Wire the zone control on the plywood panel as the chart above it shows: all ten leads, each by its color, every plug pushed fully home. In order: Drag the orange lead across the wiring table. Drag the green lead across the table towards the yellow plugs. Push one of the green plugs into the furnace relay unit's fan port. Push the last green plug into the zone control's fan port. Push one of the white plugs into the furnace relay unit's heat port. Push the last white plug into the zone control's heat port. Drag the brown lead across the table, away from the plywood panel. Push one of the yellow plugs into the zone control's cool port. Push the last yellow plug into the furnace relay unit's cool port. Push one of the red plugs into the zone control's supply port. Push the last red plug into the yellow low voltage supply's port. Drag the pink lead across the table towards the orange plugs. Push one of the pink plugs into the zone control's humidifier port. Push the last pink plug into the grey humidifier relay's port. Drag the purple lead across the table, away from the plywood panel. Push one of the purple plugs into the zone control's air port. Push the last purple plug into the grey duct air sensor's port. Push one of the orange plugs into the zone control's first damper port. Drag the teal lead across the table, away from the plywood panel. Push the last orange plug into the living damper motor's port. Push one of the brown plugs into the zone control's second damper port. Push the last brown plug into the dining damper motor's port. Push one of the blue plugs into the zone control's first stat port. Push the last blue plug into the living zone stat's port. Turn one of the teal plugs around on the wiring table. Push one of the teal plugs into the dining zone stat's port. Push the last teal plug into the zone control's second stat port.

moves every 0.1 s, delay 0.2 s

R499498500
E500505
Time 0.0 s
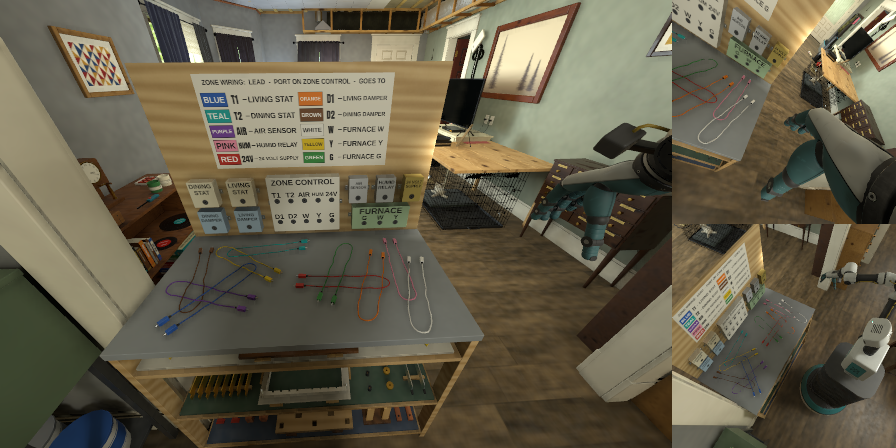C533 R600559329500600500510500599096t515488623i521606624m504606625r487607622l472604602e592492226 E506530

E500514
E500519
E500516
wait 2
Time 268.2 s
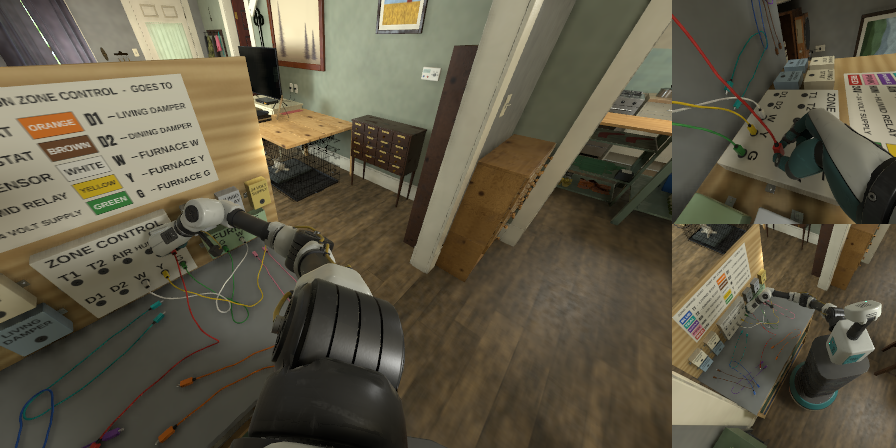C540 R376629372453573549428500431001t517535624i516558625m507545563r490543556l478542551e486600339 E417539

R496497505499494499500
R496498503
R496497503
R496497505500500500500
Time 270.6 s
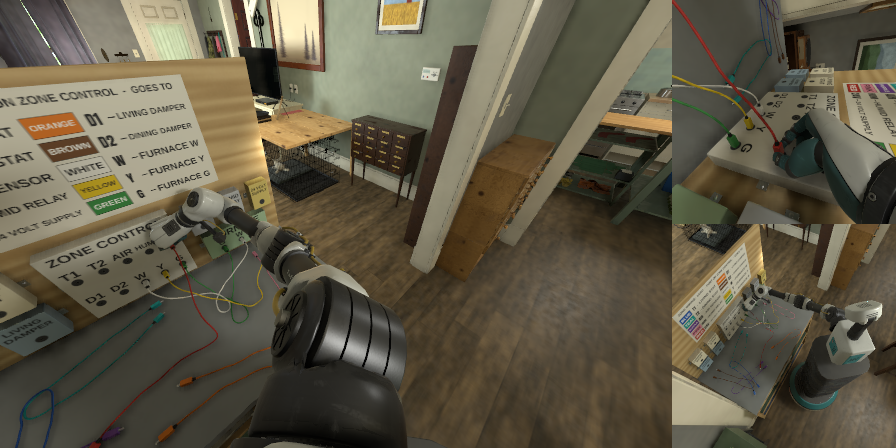C540 R371629378446573543439501421000t517536624i516558625m507545563r490543556l478542551e474598337 E417539

Rt497521491i505476489
hold
hold
hold
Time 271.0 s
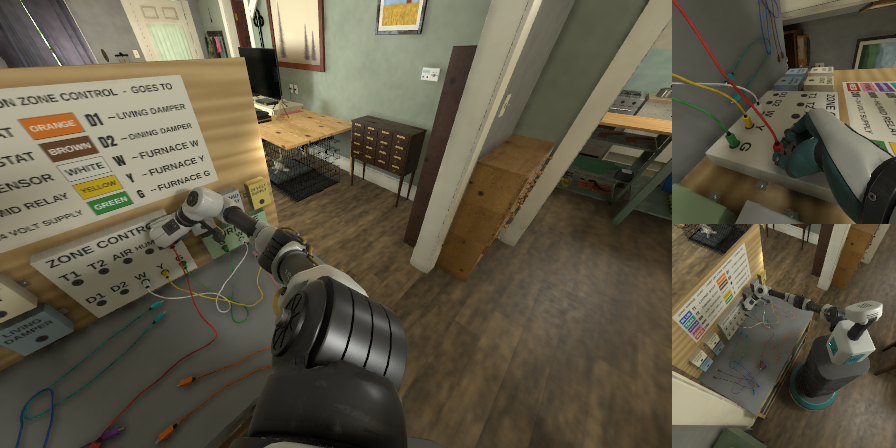C540 R370629379446573543438501421000t517537624i516558625m507545563r490543556l478542551e472598337 E417539

hold
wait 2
E508500
E531500
Rt496521491 E565500
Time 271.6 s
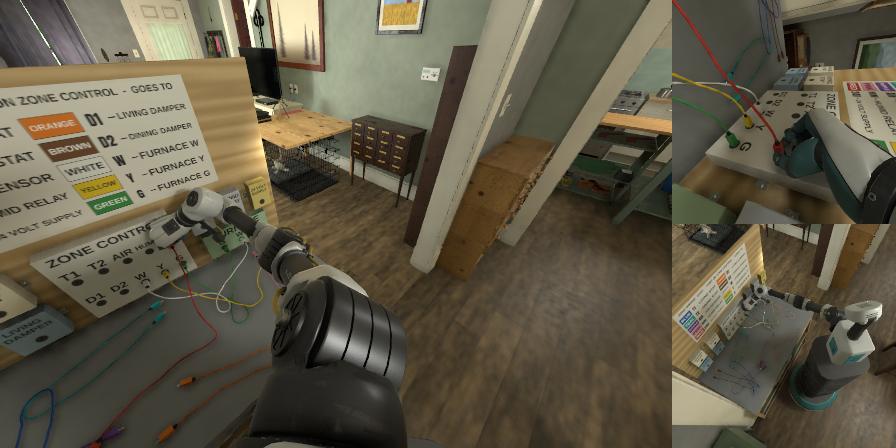C540 R370629379446573543438501421000t517537624i516558625m507545563r490543556l478542551e473598337 E417539

E599500
E622500
E629500
R498498503 E618500
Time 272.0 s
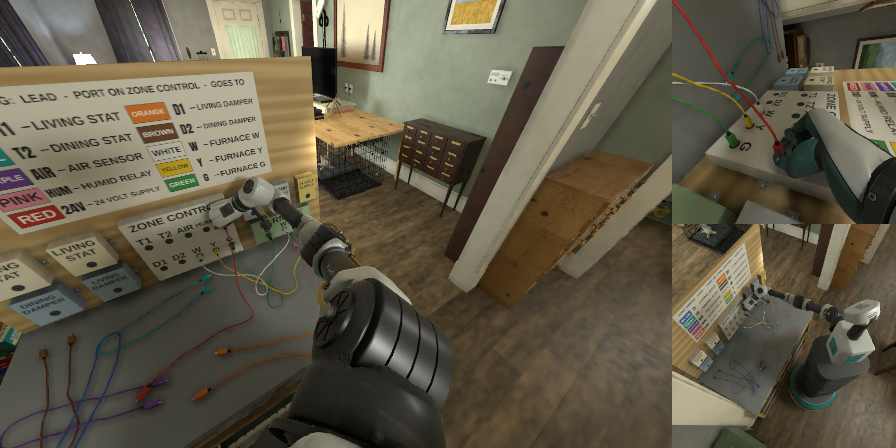C540 R416629408459573555420501440000t517537623i516558625m507545563r490543556l478542551e503598341 E432539

E591500
hold
hold
hold
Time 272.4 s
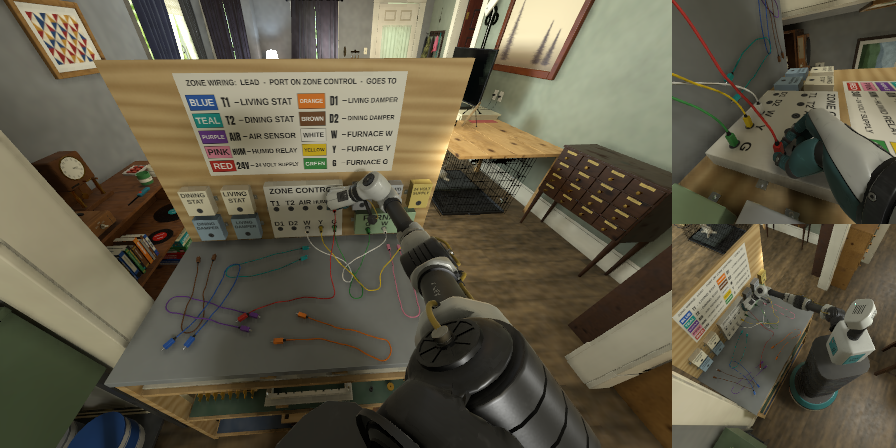C540 R508629427489573568401501483000t517537623i516558625m507545563r490543556l478542551e555598327 E459539

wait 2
Rt495520491
hold
R500498503t496514495i503483494
R500498501t499503499i501496499
R500498500500500500500t500499500i500502500
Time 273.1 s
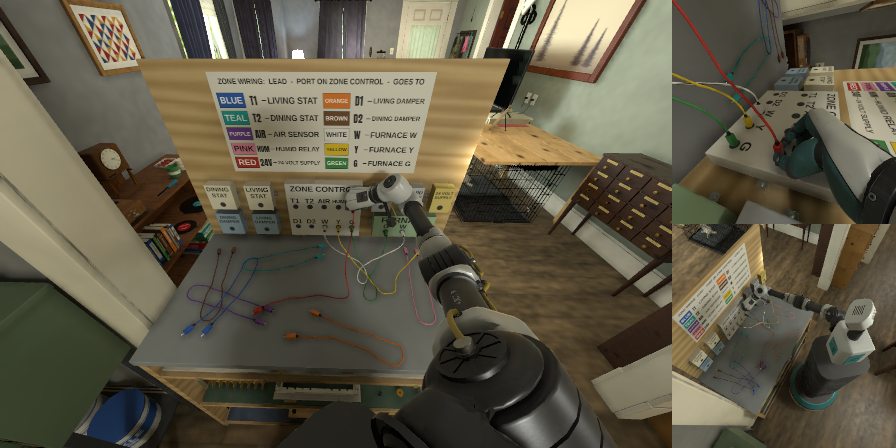C540 R519629427493573568401501489000t517536623i516558625m507545563r490543556l478542551e560598324 E462539

R500498498t500497500i499503500
R500497496t499493500i499506499m500500501r500499501l500500501
R501494494t498489500i499510499m500499505r500498504l500498504
R502490493501501500500t499492501i500508500m500499504r500499503l501497504
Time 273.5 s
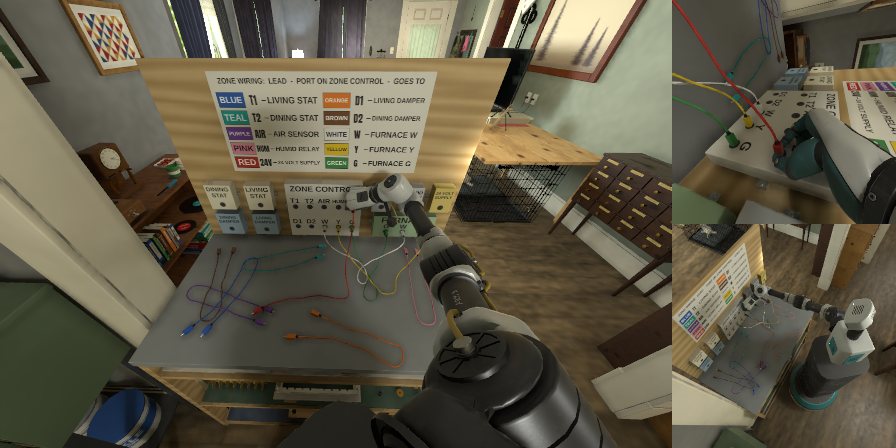C540 R519629426493573568401500489004t517534623i515561626m507545563r490543556l478542551e561598323 E462539

R504486491t499496501i500504501m500499507r500498506l500499503
R503484486501501500500m500499506r500499504l500500502
R502480480i500499500m500500503r500500504l500500502
R498478474m500500502r500500502
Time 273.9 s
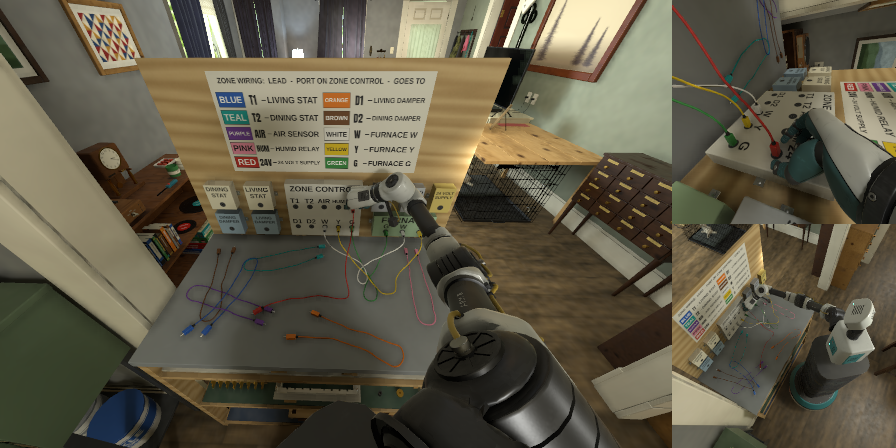C540 R520626424493572569401501490017t516525624i515570626m507543569r490541561l478540555e564598321 E462539

R495479472500499500500m500500502r500500502l500500502
R493483474499499500500r500500502
R495490483m500501502r500500502l501500502
R497495493l501499502
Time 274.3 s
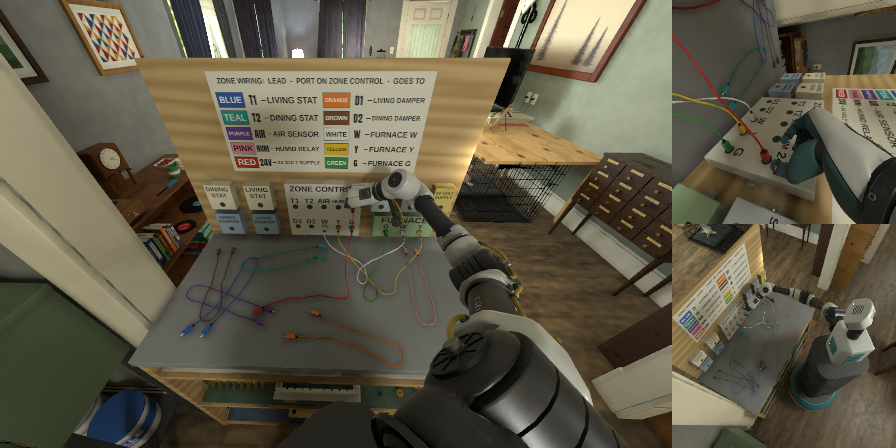C540 R519619415494572569401501490016t515525625i515569625m507543573r490541564l478540557e574596317 E462539

hold
R499499499
R499499499500499500500
hold
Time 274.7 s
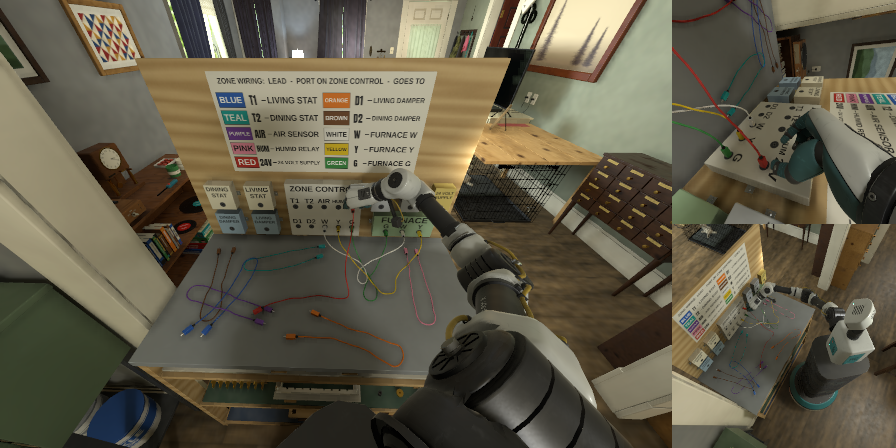C540 R518618412493573568401501489017t515525625i515569625m507544574r490541566l479539560e578594316 E462539

hold
hold
R499497498
R495496498501500502500
R489494497502499505500
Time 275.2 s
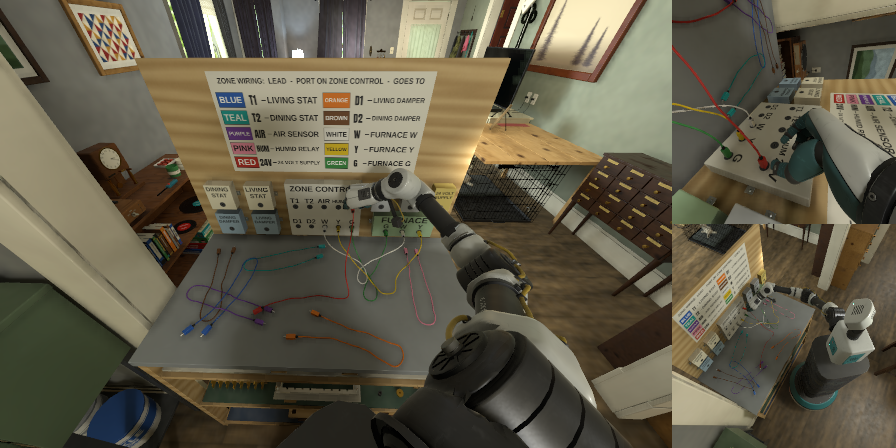C540 R518618412493573568401501489017t515525625i515569625m507544574r490541566l479539560e578594316 E462539

R482492497503498508500
R475488495504497511500
R470484494505497515500
R467481493506498518500
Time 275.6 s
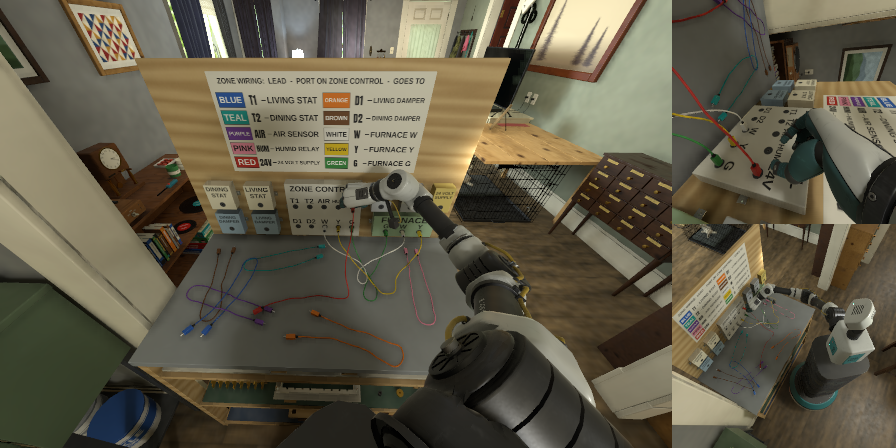C540 R513616412486570570401494487017t515525625i515569625m507544574r490541566l479539560e577595316 E462539

R466478493506499520500t500499500
R466475492506500523500
R468472492505502525500
R472472493504504527500
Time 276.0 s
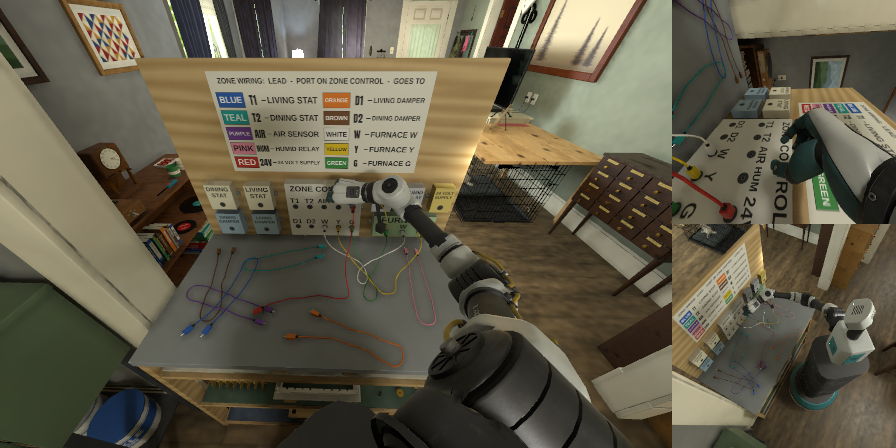C540 R500608410469560574405472483017t515524625i515569625m507544574r490541566l479539560e575600314 E462539

R477473495502507528500
R484477496499509528500
R490482498495511528500
R496490499491512527500
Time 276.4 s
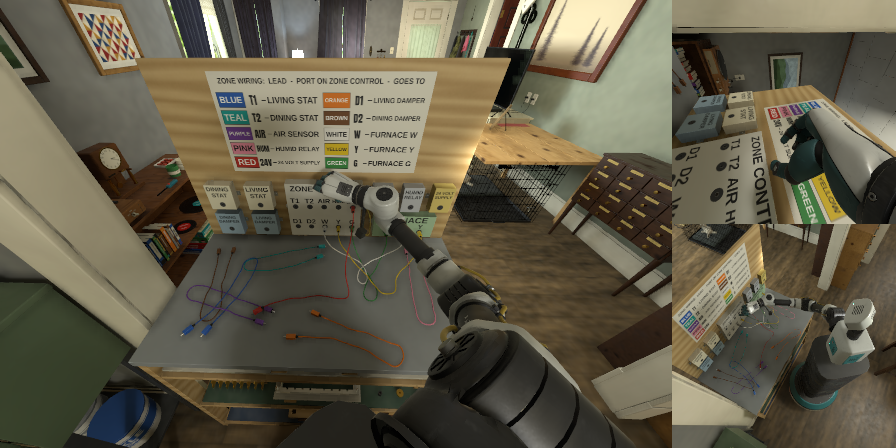C540 R490598408456543579420441487018t515524625i515569625m507544574r490541566l479539560e570608311 E462539

R499499500488513526500
R501511500484514524500
R500522499480514521500
R498532496476512517500
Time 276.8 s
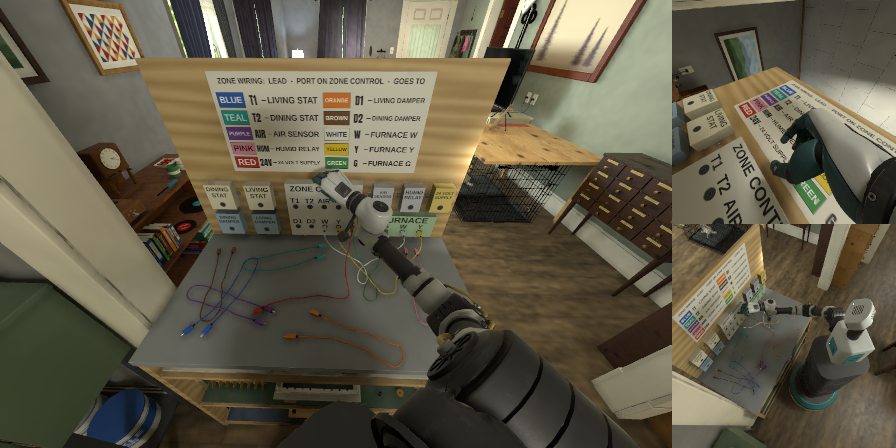C540 R489595408454537581445417507018t515524625i515569625m507544574r490541566l479539560e564617305 E462539

R493540491474509514500
R489545486473506512500
R483549479471503510500
R480549473471500508500
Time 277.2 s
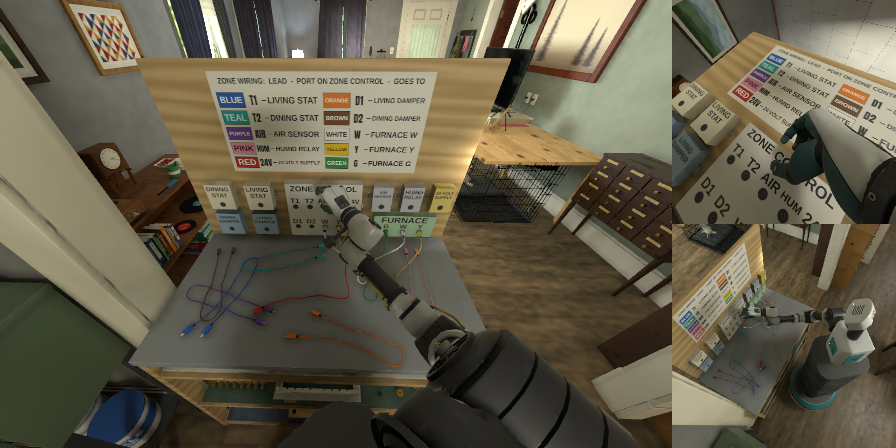C540 R489609406456551573467414540018t515524625i515569625m507544574r490541566l479539560e558626297 E462539

R476547467473497506500
R473543462474494505500
R472537460477492504500
R473531459479491503500
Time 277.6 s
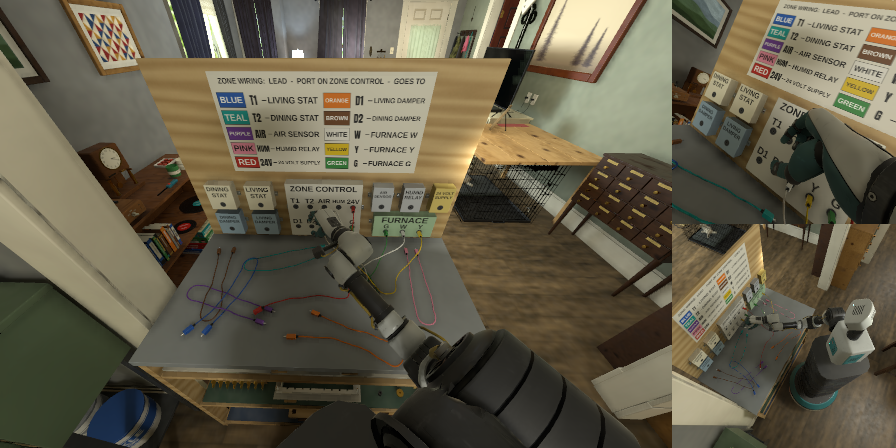C540 R480629395449569551476432569018t515524625i515569625m507544574r490541566l479539560e551632289 E462539

R475525461482490502500
R476519463484490502500
R480514468487491502500
R484510474490493502500
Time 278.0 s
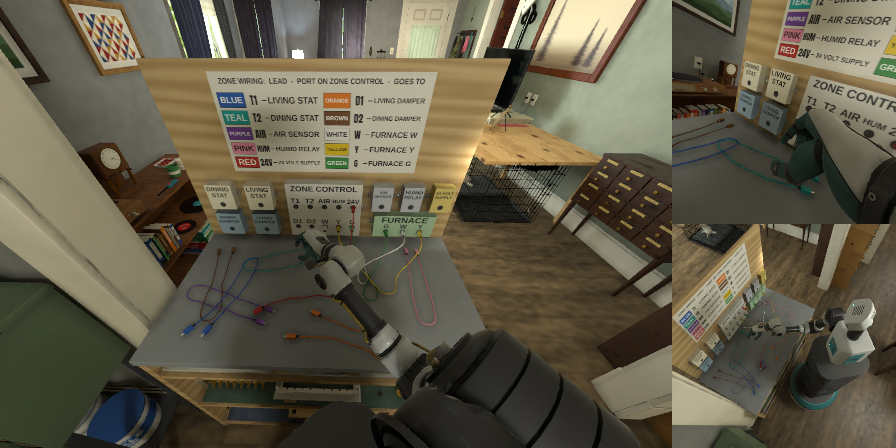C540 R470641379441577524469451581018t515524625i515569625m507544574r490541566l479539560e546636282 E462539

R489506481494494502500
R493502488496496501500
R497500494
hold
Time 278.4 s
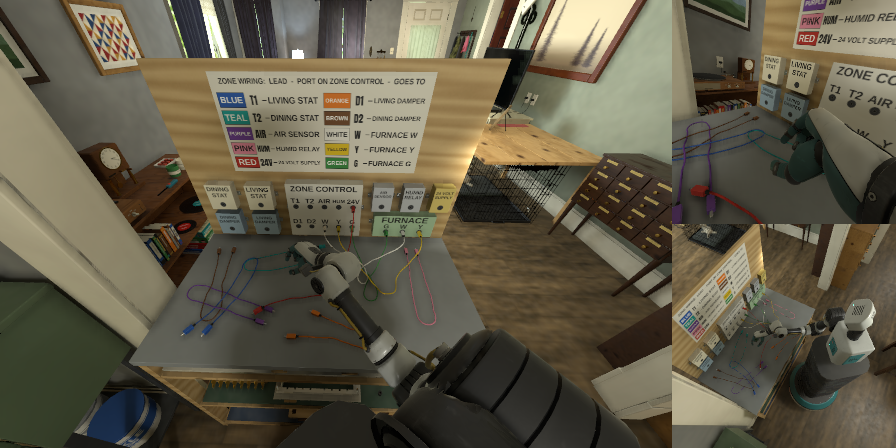C540 R464645370438577510463459584018t515524625i515569625m507544574r490541566l479539560e544637278 E462539

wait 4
R499499500
hold
hold
hold
R492505495496499500500
R484512490491497501500
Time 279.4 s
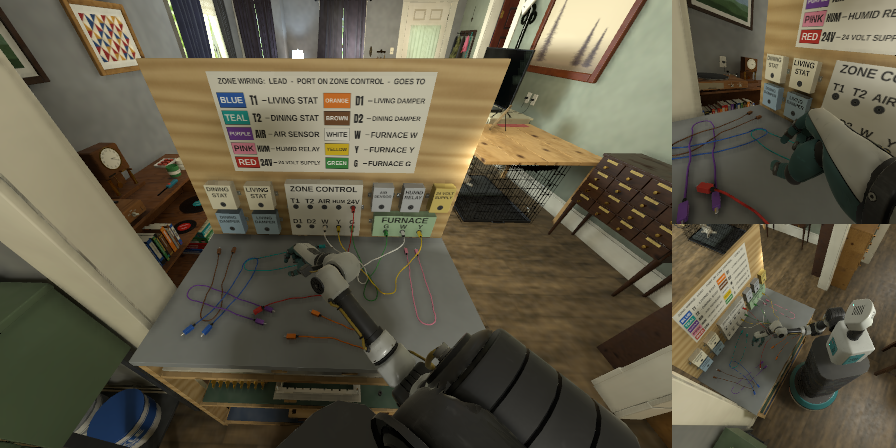C540 R464646369438578508462461584018t515524625i515569625m507544574r490541566l479539560e544637278 E462539

R476519484486495501500
R472522481484494501500
R471525479482493500500
R473527480482493500500
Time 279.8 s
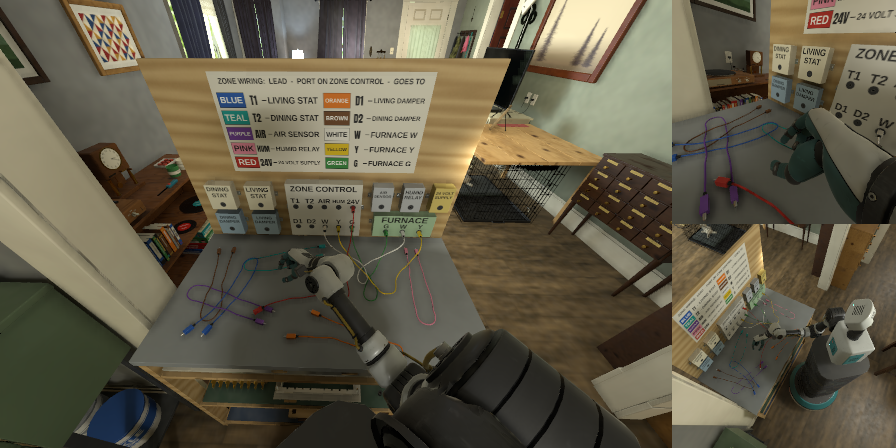C540 R458651365437577496459471586018t515524625i515569625m507544574r490541566l479539560e539637278 E462539

R478526482484494499500
R482523484486495499500
R485517487489496500500
R488513489491497500500
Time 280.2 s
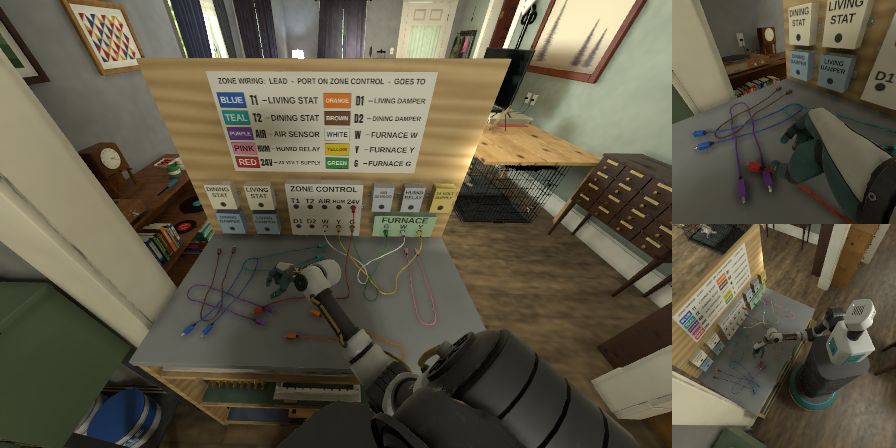C540 R448662357438574474452490587018t515524625i515569625m507544574r490541566l479539560e530637279 E462539

R494506493495498500500
R498502496
hold
hold
